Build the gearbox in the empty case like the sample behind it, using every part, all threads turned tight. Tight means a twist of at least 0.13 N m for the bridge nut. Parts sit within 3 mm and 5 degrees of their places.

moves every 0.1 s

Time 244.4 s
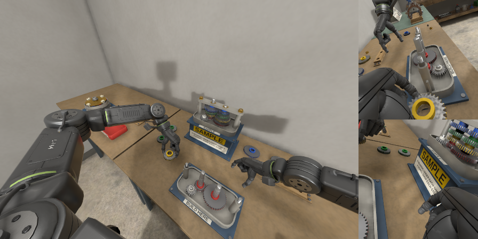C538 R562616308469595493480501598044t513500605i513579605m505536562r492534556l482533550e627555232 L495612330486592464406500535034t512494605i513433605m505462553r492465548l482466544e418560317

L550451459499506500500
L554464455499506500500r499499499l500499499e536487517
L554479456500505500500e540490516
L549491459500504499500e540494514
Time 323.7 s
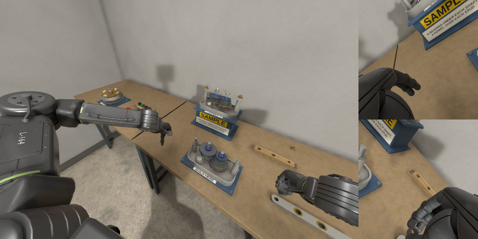C538 R589609295500600500547500588007t513527604i520546605m506548605r492535548l481535543e630548217 L486611354500600500470500405075t513504604i520417605m505417605r492466555l483467550e409544310

R447473552e475464584
R449476550r500501499e467462575
R454480546e461461564
R463486537e462468549
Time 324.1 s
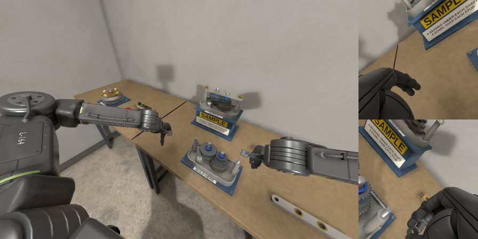C538 R571601313500600499547501588007t513527604i520546605m506548605r492536547l481535543e619534244 L486611354500600500470500405075t513504604i520417605m505417605r492466555l483467550e409544310

R472493528e471482535
R482499517e482494522
R491503508
R498504502
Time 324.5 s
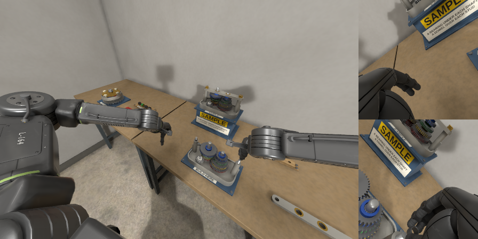C538 R565601319500600500547500589007t513527604i520546605m506548605r492536547l481535542e611530254 L486610354500600500470500405075t513504604i520417605m505417605r492466555l483467550e409544310

R500502500
hold
hold
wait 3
R501500498
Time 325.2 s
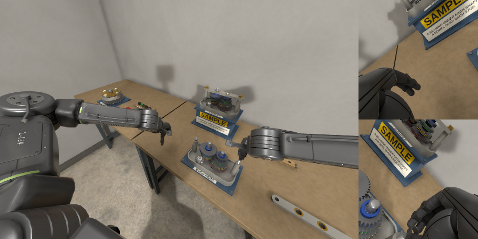C538 R565601320500600500546500589007t513527604i520546605m506548605r492536547l481535542e611530255 L486610354500600500470500405075t513504604i520417605m505417605r492466555l483467550e409544310

R502500497
hold
hold
hold
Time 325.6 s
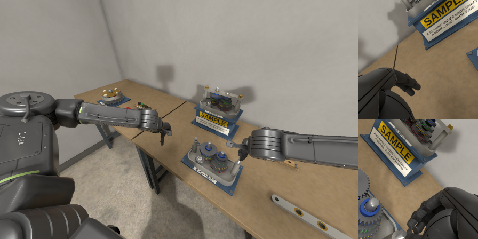C538 R565601319500600500546500589007t513527604i520546605m506548605r492536547l481535542e611530254 L486610354500600500470500405075t513504604i520417605m505417605r492466555l483467550e409544310

hold
R500504500
R500508500
R500511500
R501510500
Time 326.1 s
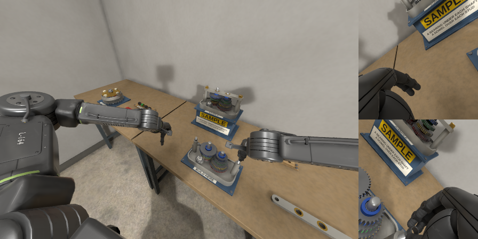C538 R565604320500600500546500589007t513527604i520546605m506548605r492536547l481535542e611532255 L486610354500600500470500405075t513504604i520417605m505417605r492466555l483467550e409544310

R501509499
R500508499
R500511499
R500513499
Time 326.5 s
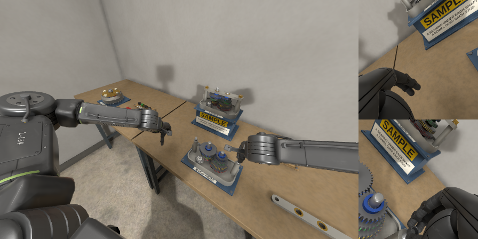C538 R565607320500600500546500589007t513527604i520546605m506548605r492536547l481535542e611534256 L486610354500600500470500405075t513504604i520417605m505417605r492466555l483467550e409544310

R501511499
R501508499
hold
hold
